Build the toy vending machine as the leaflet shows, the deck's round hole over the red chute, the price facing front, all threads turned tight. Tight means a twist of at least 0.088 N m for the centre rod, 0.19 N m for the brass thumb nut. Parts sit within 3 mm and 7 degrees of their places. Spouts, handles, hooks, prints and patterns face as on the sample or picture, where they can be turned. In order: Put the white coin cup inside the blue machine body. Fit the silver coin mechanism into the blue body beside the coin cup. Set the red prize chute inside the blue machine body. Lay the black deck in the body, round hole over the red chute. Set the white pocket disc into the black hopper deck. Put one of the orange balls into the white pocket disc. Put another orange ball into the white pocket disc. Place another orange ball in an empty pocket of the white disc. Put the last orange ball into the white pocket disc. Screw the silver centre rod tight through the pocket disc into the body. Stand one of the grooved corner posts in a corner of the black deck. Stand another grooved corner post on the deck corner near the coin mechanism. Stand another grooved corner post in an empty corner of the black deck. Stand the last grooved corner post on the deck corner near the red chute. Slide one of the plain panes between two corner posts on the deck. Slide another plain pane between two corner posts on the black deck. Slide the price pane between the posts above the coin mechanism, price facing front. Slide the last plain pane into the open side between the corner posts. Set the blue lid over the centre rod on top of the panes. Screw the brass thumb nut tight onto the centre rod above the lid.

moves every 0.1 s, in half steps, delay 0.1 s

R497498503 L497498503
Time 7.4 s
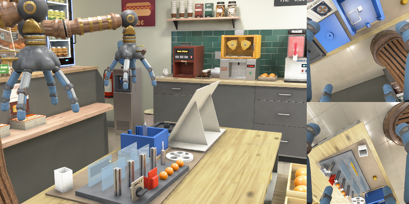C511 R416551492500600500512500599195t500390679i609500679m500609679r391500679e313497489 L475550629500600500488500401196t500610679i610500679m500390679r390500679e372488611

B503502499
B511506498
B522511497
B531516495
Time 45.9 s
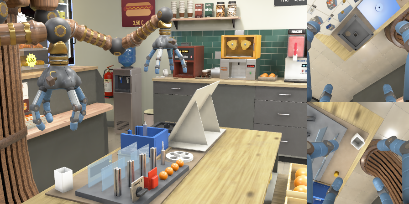C511 R426567509499600501426499567114t500433679i567500679m500567679r433500679e330500470 L517541695500600500461500408196t500610679i610500679m500390679r390500679e447512761

R499500501e504502501
R499498501500500500500
hold
R497500503 Lt500497500i497500500m500503500r503500500
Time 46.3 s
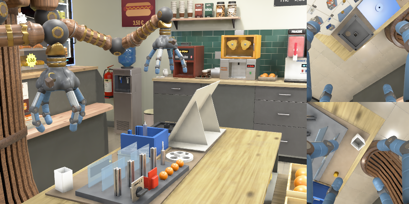C511 R426567509500600500425500567114t500433679i567500679m500567679r433500679e329500470 L517541695500600500461500408196t500610679i610500679m500390679r390500679e447512761

R496512501 Lt500492500i491500500m500509500r509500500
R496528501 Lt500488500i488500500m500512500r512500500
R499550501 Lt500490500i489500500m500511500r511500500
R499570501 Lt500492500i489500500m500511500r511500500
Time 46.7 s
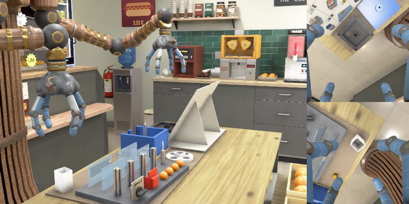C511 R426574509500600500425500567114t500433679i567500679m500567679r433500679e329504471 L517541695500600500461500408176t500598679i598500679m500402679r402500679e447512761

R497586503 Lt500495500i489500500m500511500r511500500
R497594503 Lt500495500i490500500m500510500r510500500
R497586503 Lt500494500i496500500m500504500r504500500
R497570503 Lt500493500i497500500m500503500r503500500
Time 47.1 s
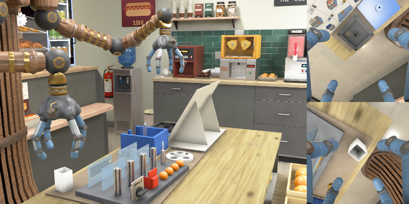C511 R426594509500600501425499567114t500433679i567500679m500567679r433500679e328514474 L517541695500600500461500408158t500591679i587500679m500413679r413500679e447512761

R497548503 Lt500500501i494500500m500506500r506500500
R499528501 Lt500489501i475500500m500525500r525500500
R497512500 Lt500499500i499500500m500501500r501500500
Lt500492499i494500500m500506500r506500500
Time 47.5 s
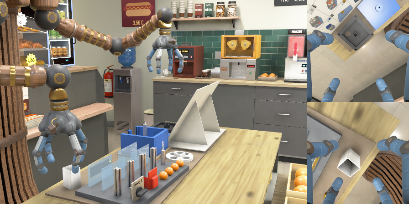C511 R426602509500600500425500567114t500433679i567500679m500567679r433500679e328517476 L517541695500600500461500408135t500583680i572500679m500428679r428500679e447512761

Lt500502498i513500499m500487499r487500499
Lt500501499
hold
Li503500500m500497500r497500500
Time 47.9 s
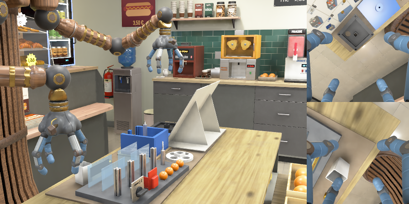C511 R426602509500600500425500567114t500433679i567500679m500567679r433500679e328517476 L517541695500600500461500408149t500584679i584500679m500416679r416500679e447512761

Rt500502500i498500500m500498500r502500500 Lt500494500i498500500m500502500r502500500
R501492507499500499500t500507500i493500500m500493500r507500500 Lt500489500i491500500m500509500r509500500
R504484516497500494500t500512500i488500500m500488500r512500500 Lt500487500i488500500m500512500r512500500
R511484531492500483500t500512500i488500500m500488500r512500500 Li488500500m500512500r512500500
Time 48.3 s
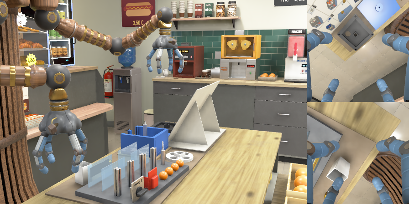C511 R427601510502600499426502567102t500439679i561500679m500561679r439500679e328517476 L517541695500600500461500408133t500575679i578500679m500422679r422500679e447512761

R519490548489500472500t500513500i488500500m500488500r512500500 Li488500500m500512500r512500500
R522492557489500469500t500513500i487500500m500487500r513500500 Lt500498500i495500500m500505500r505500500
R523492558486500469500t500513500i487500500m500487500r513500500e503508503 Lt500497500i495500500m500505500r505500500
R518494547489500474500t500503499i496500499m500496499r504500499e516488490 Lt500496500i496500500m500504500r504500500
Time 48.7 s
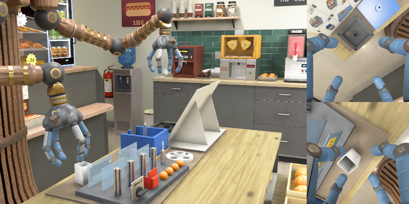C511 R432599521524597490429525566071t500455679i546500679m500546679r454500679e325521478 L517541695500600500461500408119t500570679i568500679m500432679r432500679e447512761

R511494531495500483500t500513496i482500494m500482494r518500494e514488492 Lt500495500
R505496514497500491500t500503500i496500500m500496500r504500500e509496497 Lt500498500i496500500m500504500r504500500
R500496506t500508498i489500497m500489497r511500497e504500499 Lt500492499i488500498m500512498r512500498
R497498503t500496502i505500503m500505503r495500503 Lt500499500i500500501m500500501r500500501
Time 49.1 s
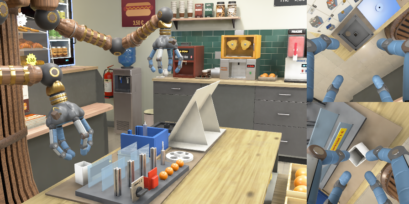C511 R435598525531594487431532565054t500463678i537500677m500537677r463500677e326520477 L517541695500600500461500408108t500565679i562500678m500438678r438500678e447512761

Rt500497501i503500502m500503502r497500502 Li502500500m500498500r498500500
Li506500501m500494501r494500501
R501502499
R504504499
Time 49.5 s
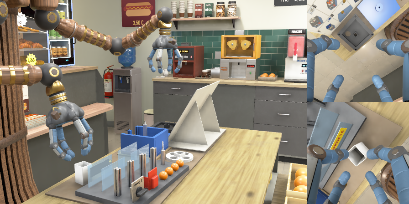C511 R435598525531594487431532565060t500460679i539500679m500539679r461500679e326520477 L517541695500600500461500408109t500565679i564500679m500436679r436500679e447512761

R510506496500498500500
R514510492
R514518492
R513522496501498499500
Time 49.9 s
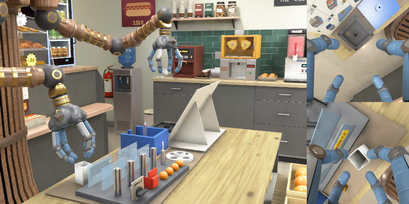C511 R438601524531594487430532564060t500460679i539500679m500539679r461500679e329520477 L517541695500600500461500408110t500565679i564500679m500436679r436500679e447512761

R506526497
R500530500
R497530500
R499524501
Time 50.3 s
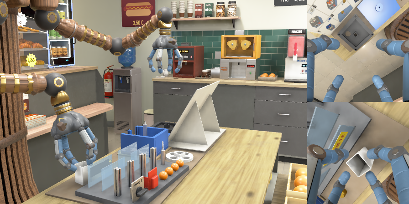C511 R439608523532594488430532564060t500460679i539500679m500539679r461500679e329523478 L517541695500600500461500408110t500565679i564500679m500436679r436500679e447512761

R499518501
R499512501
R499506501e503510506
hold
